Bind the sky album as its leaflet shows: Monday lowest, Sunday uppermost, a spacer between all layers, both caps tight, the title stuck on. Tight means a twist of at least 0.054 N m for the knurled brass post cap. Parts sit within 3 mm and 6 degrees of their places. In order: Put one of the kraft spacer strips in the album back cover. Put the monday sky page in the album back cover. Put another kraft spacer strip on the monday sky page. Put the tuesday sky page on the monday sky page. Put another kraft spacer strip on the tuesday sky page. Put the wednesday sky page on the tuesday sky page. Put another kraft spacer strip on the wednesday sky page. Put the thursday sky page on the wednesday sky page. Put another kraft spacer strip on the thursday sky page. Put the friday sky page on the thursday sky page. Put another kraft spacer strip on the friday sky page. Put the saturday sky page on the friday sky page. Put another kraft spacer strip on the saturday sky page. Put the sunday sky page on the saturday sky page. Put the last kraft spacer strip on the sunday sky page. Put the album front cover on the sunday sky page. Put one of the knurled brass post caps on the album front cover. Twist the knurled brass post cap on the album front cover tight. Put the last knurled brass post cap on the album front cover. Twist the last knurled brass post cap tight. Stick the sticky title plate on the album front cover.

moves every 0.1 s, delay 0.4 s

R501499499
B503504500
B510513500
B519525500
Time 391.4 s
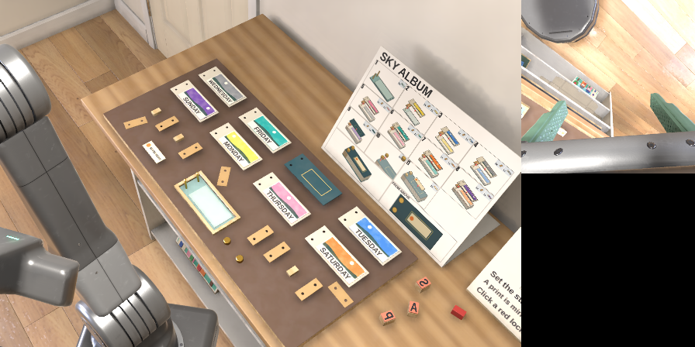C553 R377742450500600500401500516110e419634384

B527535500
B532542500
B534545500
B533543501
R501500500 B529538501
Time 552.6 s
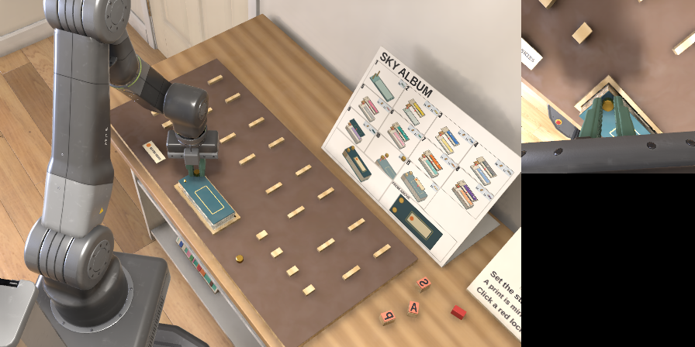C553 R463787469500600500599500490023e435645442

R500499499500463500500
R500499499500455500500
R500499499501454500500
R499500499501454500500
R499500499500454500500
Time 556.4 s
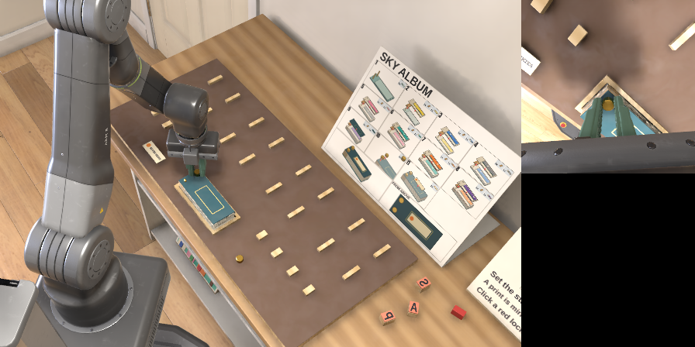C553 R463788469500600500599500490015e435645442

hold
hold
R500499500
R500493499
R501487497500499500500
R504485489500492500500
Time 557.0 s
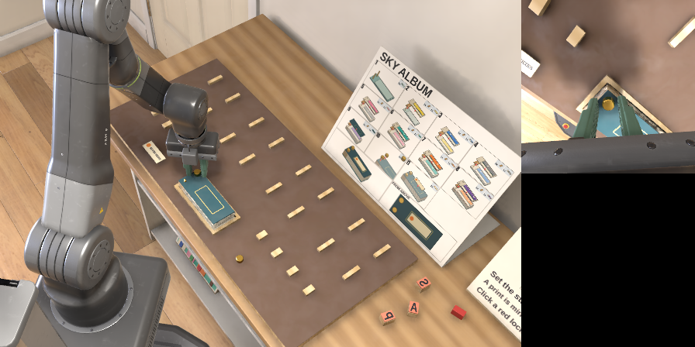C553 R463787469500600500599500488025e435645442

R509486481500483500500
R513490473500470500503
R516494466500460500504
R517498463500456500500
R517500463500455499500
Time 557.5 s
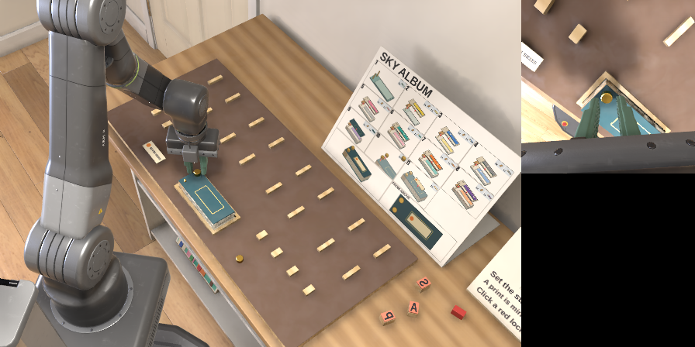C553 R465782466500600500600500497022e435641435

R517502464500454499500
R517502464500454500504
R517503464499454500500
R517504464499454499500
R517506464500454499500
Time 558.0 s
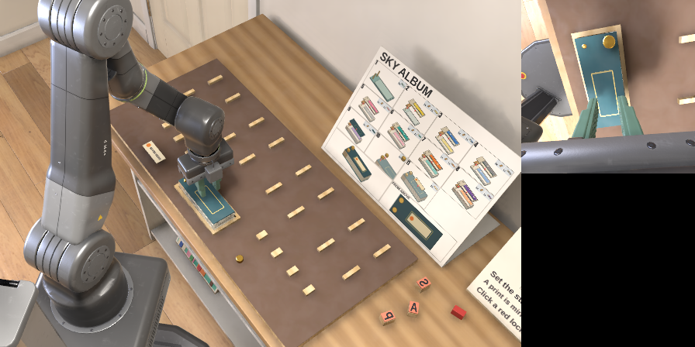C553 R473781448500600501575500566026e440638425

R517507464500454499500
R516509466499456499500
R514510470499460500500
R510509477499471500500
R506508485500483499500
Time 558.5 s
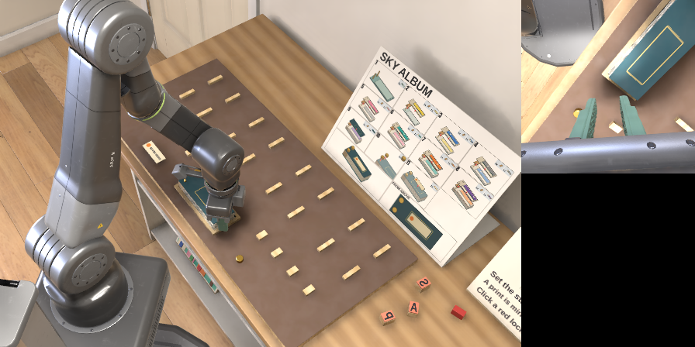C553 R483783429500600501499499600030e450639418

R502505493500493499500
R500501498499498500500
hold
hold
R499500500
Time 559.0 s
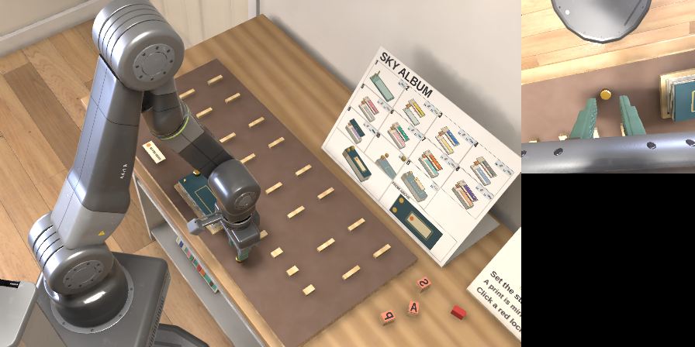C553 R489788416500600501447499585030e459642416

hold
hold
R499500501
hold
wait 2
R499503500
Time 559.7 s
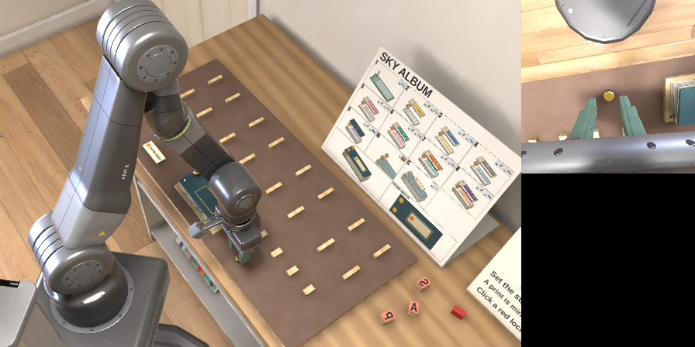C553 R489788416500600500447500585030e459642416

R499508500
R499513500
R499515500
R499513500
R499508500
R499503499
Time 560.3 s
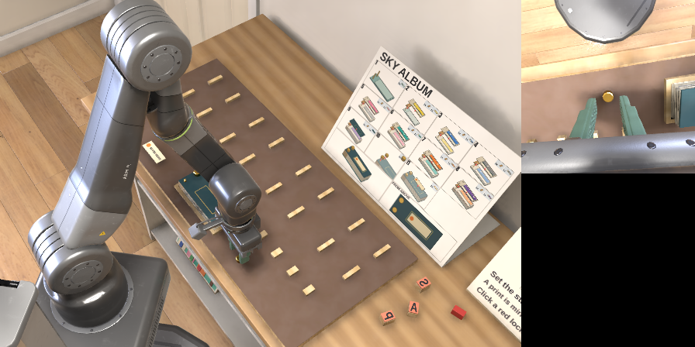C553 R489790416500600500447500585030e461643417

R499501499
hold
hold
R499499500500501500479
hold
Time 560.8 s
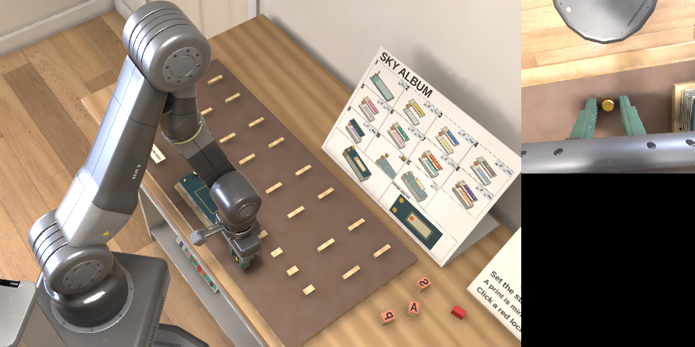C553 R489796416500600500447500585030e467647421

hold
hold
hold
hold
R499499500
R499492501
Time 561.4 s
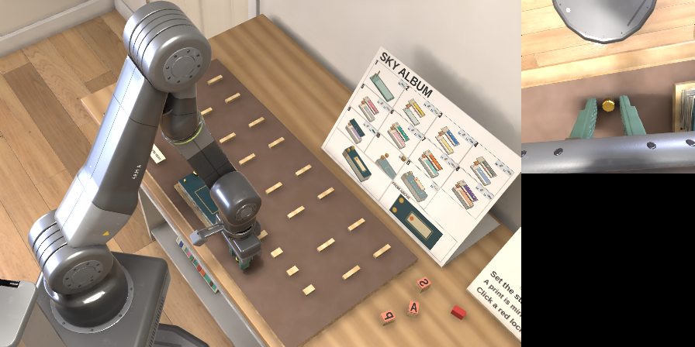C553 R489796416499600500448500585024e466647421

R499485501500498499500
R496481503500488499500
R494481506500478500500
R491483511500467500500
R489485515500459500500
